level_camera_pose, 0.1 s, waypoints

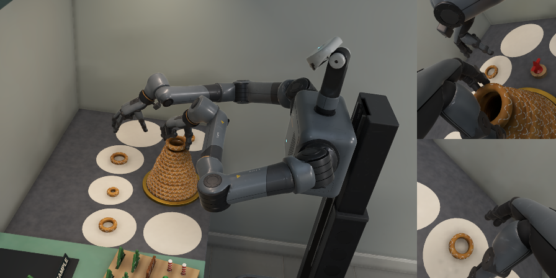R -197 1074 1576, 1 100 0, -100 1 -9, 96, tips 17 -12 122, 29 105 124, 6 106 124, -13 40 66. L -6 1016 1436, 0 100 0, 82 0 -57, 75, tips 17 -2 123, 28 -93 125, 6 -94 124, -14 -43 56. Base. Camera 1233, 6 57 82, 99 -11 0
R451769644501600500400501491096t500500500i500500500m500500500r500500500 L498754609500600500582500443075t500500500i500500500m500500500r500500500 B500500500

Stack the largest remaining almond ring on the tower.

R451768644501600500400501491096 L498757609500600499582499443061t500486501i499507501m500506500
